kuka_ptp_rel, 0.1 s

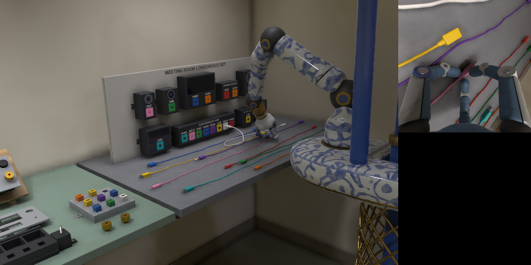R joints -13 49 -24 107 140 -29 -1, 515 -194 8, 4 -59 -81, -84 -46 30, 19, tips 0 -17 132, 15 9 133, -15 9 133. Torso joints 514. Base. Camera -556 1262 526, 71 -65 -26, -69 -73 -5

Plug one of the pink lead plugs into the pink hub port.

PTP_REL {A1 -0.16, A2 -0.05, A3 -0.21, A4 0.43, A5 -0.16, A6 0.34, A7 0.25}
GRIP(14.2)
SET_thumb({thumb_x 0.0, thumb_y 4.8, thumb_z 0.5})
SET_index({index_x -4.4, index_y -2.1, index_z -0.5})
SET_middle({middle_x 4.6, middle_y -3.5, middle_z -0.2})
